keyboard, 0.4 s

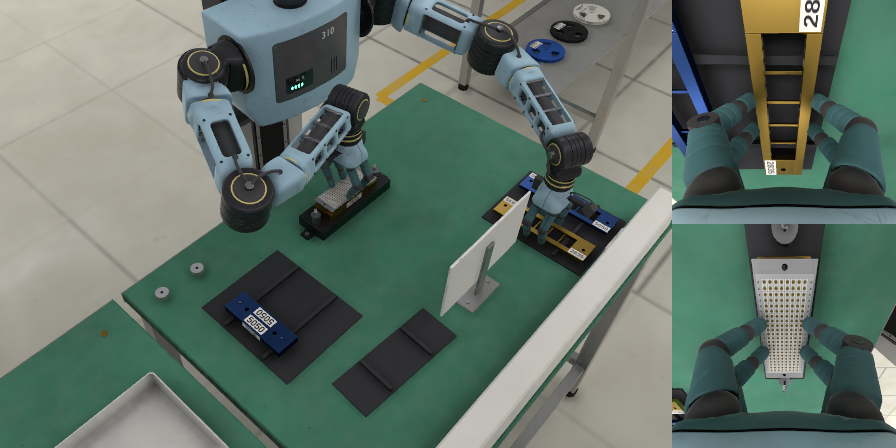R 26 1037 1065, 0 100 0, -74 0 68, 36, tips 19 -25 131, 19 27 131, -19 26 131, -19 -26 131. L 459 1085 982, 0 100 0, -68 0 -73, 52, tips 19 34 131, 19 -35 131, -19 -35 131, -19 34 131. Base. Camera 1108, 0 74 67, 100 0 0

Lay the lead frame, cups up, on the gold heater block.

R> f6 q1 x15 L> x15
